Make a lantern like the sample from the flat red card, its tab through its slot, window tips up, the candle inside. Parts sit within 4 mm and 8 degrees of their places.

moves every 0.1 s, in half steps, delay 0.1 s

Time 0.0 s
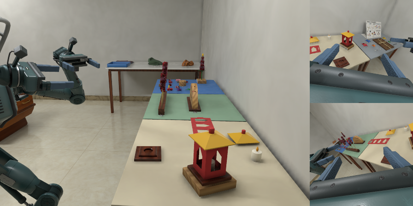C517 R426533437572514568562531428110e373580350 L429534487571518432431500427110e388586567

hold
R500496500 L500496500
R500486500e500486500 L500486500e500486500
R500472500e499472498 L500472500e498472501
R500460500e500460500 L500460500e500460500
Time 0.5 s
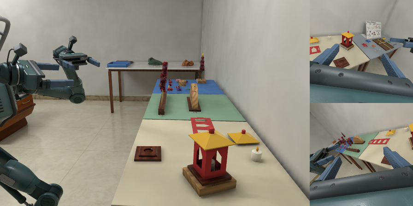C517 R426531437572514568562531428110e373579350 L429532487571518432431500427110e388585567

R500450500e506454500 L500452500e504452499
R500452500e507454502 L500452500e506452498
R500462500e501462502 L500460500e502460499
R500464500e498464501 L500462500e499464498
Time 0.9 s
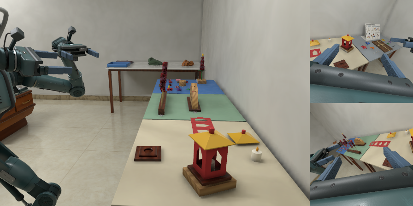C517 R426520437572514568562531428110e374567350 L429520487571518432431500427110e389573566

R500458500e500458500 L500458500e500460500
R500456500e500456500 L500458500e500458500
R500460500e499460498 L500462500e498460501
R500460500e500460500 L500460500e500460500
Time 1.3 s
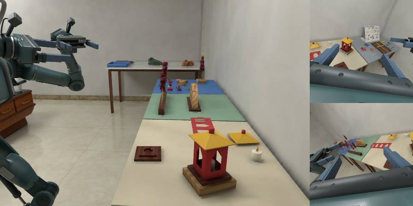C517 R426511437572514568562531428110e374560350 L429512487571518432431500427110e389566566

R500460500e500460500 L500460500e500460500
R500460500e500460500 L500460500e500460500
R500462500e499462498 L500462500e498462501
R500468500e496464498 L500466500e496466501
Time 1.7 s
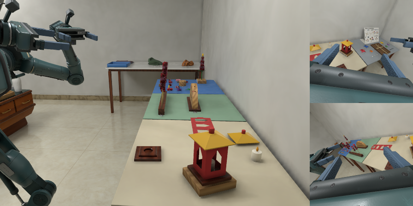C517 R426503437572514568562531428110e374551350 L429504487571518432431500427110e389557566

R500478500e490474498 L500478500e491476502
L500490500
hold
hold
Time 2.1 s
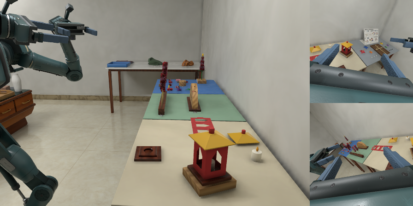C517 R426499437572514568562531428110e373546350 L429500487571518432431500427110e388552567

hold
hold
hold
B505502495
B514505487
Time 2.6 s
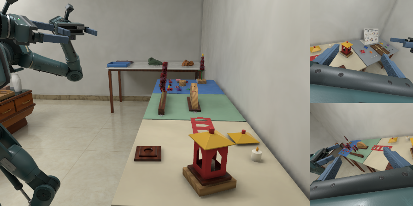C517 R426499437572514568562531428110e373546350 L430500486571518432431500427110e389552566

B524508477
B534510469
B543513461
B549515454
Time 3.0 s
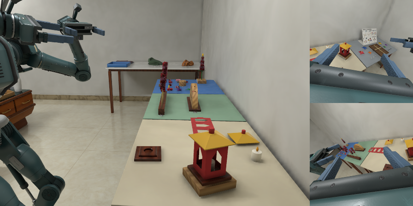C517 R435499432577514562556531423110e376546350 L442499481566518427426500433110e412552564

B555516448
B559517444
B563517441
B564518440
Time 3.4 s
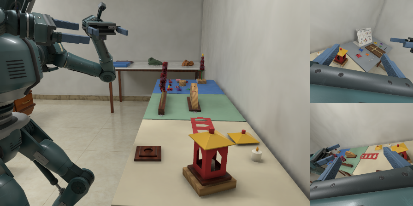C517 R451499422585514551545531416110e380546348 L465499469555518418417500444110e442552556

B564518440
R500500500 B562518442
B558517446
B553515450
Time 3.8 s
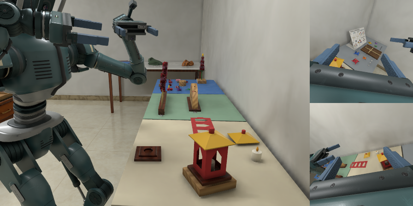C517 R469499405593514535529531409110e386546346 L491500449539518410408500460110e485552539

B547513456
B540512463
B530510471
B521507480
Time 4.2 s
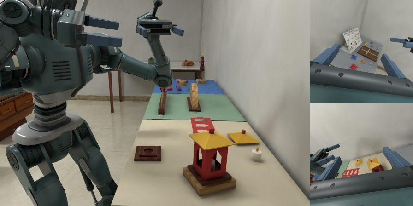C517 R480499390597514521516531406110e390546343 L509500431526518405404500473110e514552521

B511503489
hold
hold
hold
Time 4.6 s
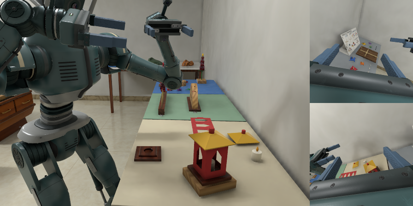C517 R483499385597514517512531406110e390546342 L513500425522518404403500477110e522552515

hold
hold
hold
R500522487497504505500 L516512513503496503460
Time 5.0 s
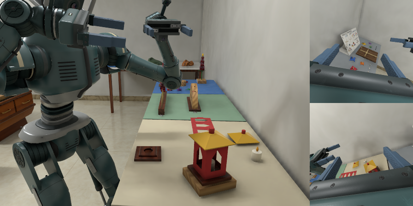C517 R483499386597514517512531406110e390546342 L513500425523518404403500477110e522552515

R502548472495508512500 L536526524506490508460
R508570457493510519500 L560534533509484511460
R512586443491512523500 L576538538512482514460
R510598437489514527500 L580548548513480515500
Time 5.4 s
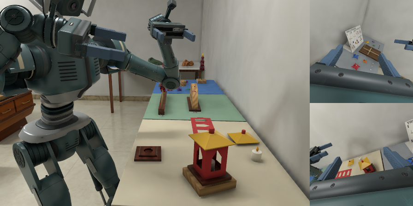C517 R484510378596525511503528404110e383547343 L523505431529525408405495468083e520554524

R505600441489516527500 L570558558513480512500
R500602445489516527500 L561562563513480512500
R499604446489516527500 L557564564513480515500
R496606449489516527500 L551568567513480515500
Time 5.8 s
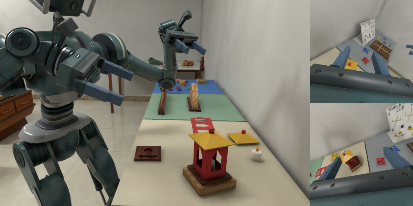C517 R485533365589545497487518403110e376549344 L538518444539537416412489454057e514557539

R491608455489516527500 L545570569513482512500e458518562
R480606464489516527500 L538572573513482512500e454520557
R472598476489514525500 L533574574513480512500e451518554
R475576482493512519500 L528576573514480514500e450518550
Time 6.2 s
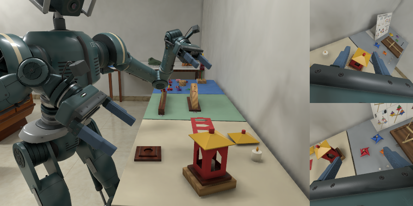C517 R482556356577561483474506404110e372551346 L547534460546549426421484441057e503562552

R483552486494508515500 L522576576514480514500e448520541
R494528492496504508500 L516578575514480514500
R499510498 L513578575513480515500
L509578576513478515500
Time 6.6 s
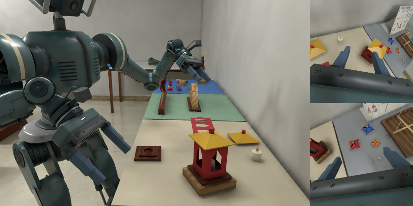C517 R479566354571567477469500405110e371552347 L551552477550561439433483428057e491567560

L505578577516478516500
L502578577517476517500
L508578577515476518500
L516576578514476517500
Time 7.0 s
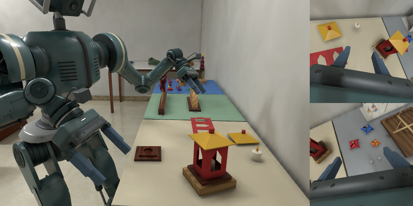C517 R479566354571567477469500405110e371552347 L552569494551574455449484416057e480571564

L523574577516476516500
L530574576516478516500
L535574575514478517500
L536572574514478517500
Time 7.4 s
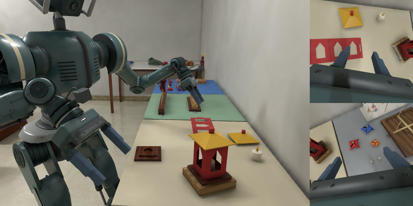C517 R479566354571567477469500405110e372552347 L556584510548583470464487408057e476571565

L536570577516476516500
L535568575514478514500
L534570571514478514500
L532578559512482511500
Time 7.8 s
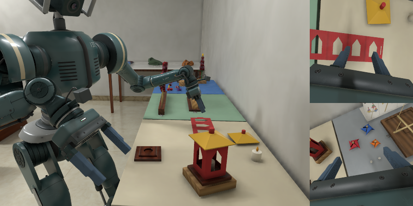C517 R479566354571567477469500405110e372552347 L564600526540591487481494402057e477569566

L527582545508486509500
L516572526504492505500
L509552508
L503528500
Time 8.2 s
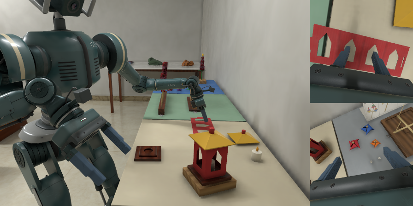C517 R479566354571567477469500405110e372552347 L569617536534594497491499400057e480570564

hold
hold
hold
L498510494e498510491
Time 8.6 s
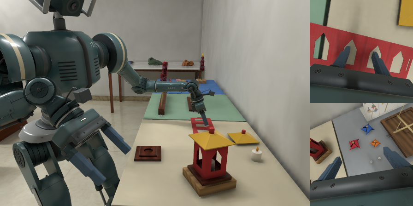C517 R479566354571567477469500405110e372552347 L569620536534594497491500400057e480571564

L495522491
L494528490501502502500
L495524494
L496520495
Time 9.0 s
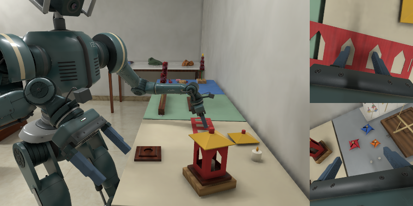C517 R479566354571567477469500405110e372552347 L568625534534594497490500400057e479573562

L497516497
L502508499
hold
hold
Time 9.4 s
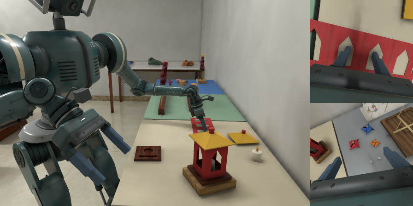C517 R479566354571567477469500405110e372552347 L568627534534594497490501400057e479574561

hold
L500506500497500500479
hold
hold
R500500500
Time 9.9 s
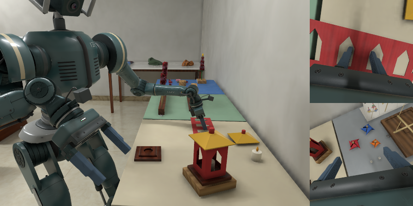C517 R479566354571567477469500405110e372552347 L568627535534594498491501400042e479574562

hold
hold
hold
hold
R516498507512502495460 L495484491
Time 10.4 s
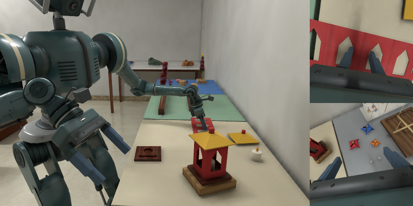C517 R479566354571567477469500405110e371552347 L568627534534594497490500400041e479574561

R531496515525502489460 L489462481498502501500
R546494521538502483460 L488444473500504500500
R557492528549502480460 L483442465500508500500
R563490531554504478460 L478442453500516500500
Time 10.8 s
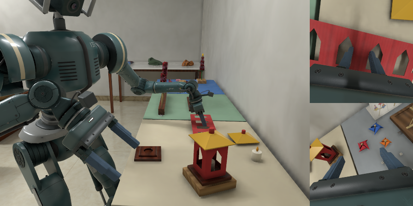C517 R489565359578563493469529410084e377558348 L565616528534594495487500401041e479571563

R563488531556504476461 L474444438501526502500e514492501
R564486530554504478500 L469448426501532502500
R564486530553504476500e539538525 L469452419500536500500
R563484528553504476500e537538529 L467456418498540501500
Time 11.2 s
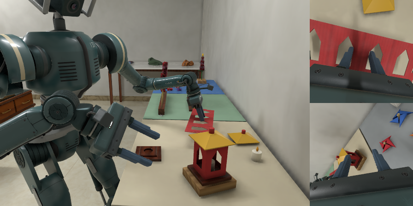C517 R501563365586549512473564428052e384566352 L560606515533594490469501405041e482570564

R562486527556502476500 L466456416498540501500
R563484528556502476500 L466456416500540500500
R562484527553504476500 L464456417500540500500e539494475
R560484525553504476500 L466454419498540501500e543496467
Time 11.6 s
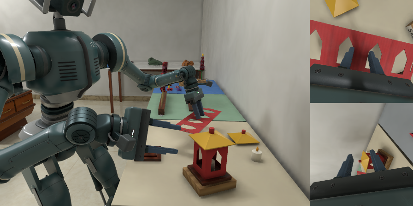C517 R515559371593525526486592463045e393574360 L553596497528594480442501419036e489567562

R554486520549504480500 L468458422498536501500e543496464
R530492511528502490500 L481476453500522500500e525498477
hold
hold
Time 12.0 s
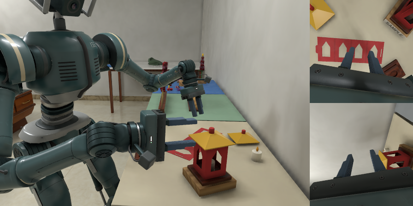C517 R524557374595507529496599490045e402581369 L548588484523594475426500433036e497566555

R488504495488500505500 L503522510500496500521
R475508489476498509500 L508548522500492500500
R459512485463498515500 L511572535500486500500
R448516481456498519500 L515588542500484500500
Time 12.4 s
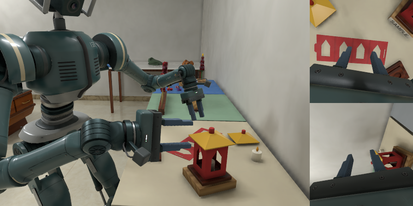C517 R520558373595514528492597478045e400580366 L549596487524594476428500430054e494567557

R444518477450496521500 L514598538500486500500
R442518475448496523500 L513598528500488500500
R441518474448496523500 L509580514e474526491
R440518475448496523500 L505558503
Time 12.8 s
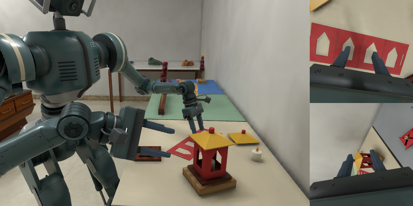C517 R507562368590539520478580443045e390572357 L551617494526594478436500423057e485571560

R440516472447496521500 L504532499
R440516472447496521500
R440516472448496523500
R440514472450498521500
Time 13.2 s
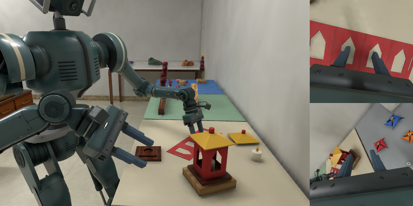C517 R492566361580559500469541414045e379560349 L552622494526594478436500424057e483574558

R443510472451498520500
R447510474454498520500
R458508478463498515500
R470506486475498511500
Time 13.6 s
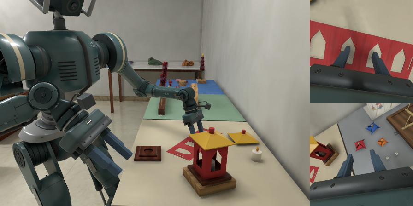C517 R482568355573566481467509406045e373555347 L552622494526594478436500424057e483574558

R484502493487498506500
hold
hold
hold
L497510497
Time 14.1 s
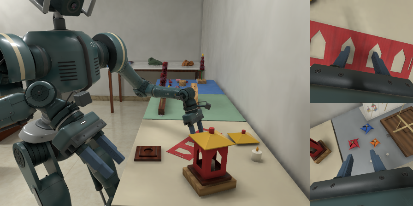C517 R479568354571567476468500405045e371552347 L552622494526594478436500424057e483574558

L496522495
L497524497
L499516498
L500508500
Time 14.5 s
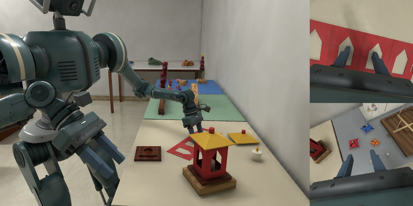C517 R479568354571567476468500405045e371552347 L552626493526594478436500424057e482575557

hold
L500506500
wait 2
L500506500500500500479
hold
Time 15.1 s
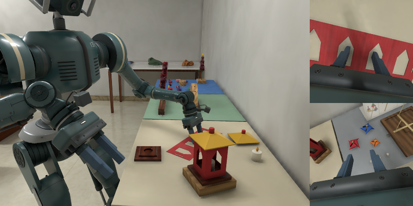C517 R479568354571567476468500405045e371552347 L552626493526594478435500424055e482575557

hold
hold
hold
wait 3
R516500507512502495500 L506484510
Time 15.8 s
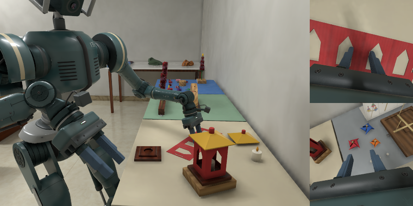C517 R479568354571567476468500405045e371552347 L552626493526594478435500424041e482575557

R533496514526502491500 L511462519
R548492523540502485500 L514444520500502500500
R554490527549504480500 L507436512500506500500
R561488529553504476500 L499430493500512500500
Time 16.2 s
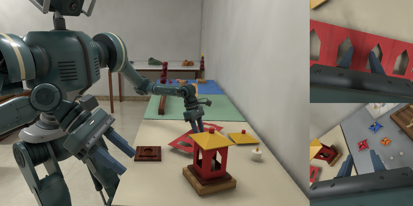C517 R487567358576564490468524408045e375556348 L554617497526594478435500424041e484572560

R565486531555504475500 L490426469500520500500e529482497
R564486530556502476500 L480428449500526500500e534490484
R561486529554502478500 L473434439500528500500e538492476
R563484528556504476500 L471436435500528500500
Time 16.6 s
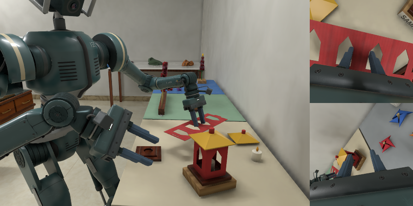C517 R501564364586549513474565428045e383565352 L551602489523594474424500435041e490568560

R563482528556504476500 L471436435500528500500
R563482528554504478500 L470436434500530500500
R562482527553504476500 L470438434501530502500
R560482525553504476500 L470440431500530503500
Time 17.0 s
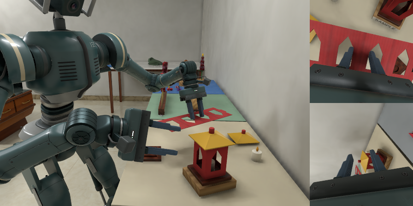C517 R516560372594522527488594468045e396577363 L544585473516594470410501457041e503565549

R556484520550504479500 L469442429498530501500e550476450
R544488515538502483500 L468446428498532501500e552458456
R530490511527502488500 L469448426498532501500e552452453
R514494504513502494500 L467450423498532501500e547456447
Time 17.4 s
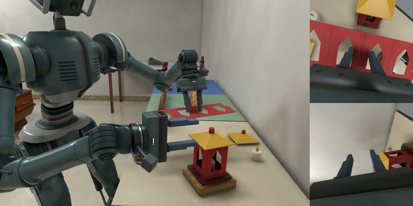C517 R526557375596503529499600496045e403582370 L538574459509594467403501477041e511560541

L465454422498534501500e541462437
R500500500500500500500 L465458422498536501500e535460433
L466460419497536500500e530464427
L464464417497536500500e526462426
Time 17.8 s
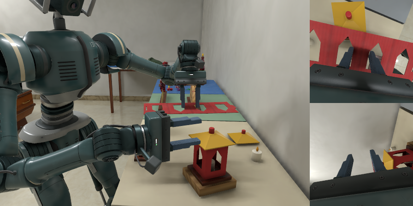C517 R527557376596500528500600500045e405583372 L530563439498594466400501507041e522549523

L463468416498536501500e518468419
L465472415498536501500e510474413
L465476415497538500500e506468417
L464476417499538498500e502460422
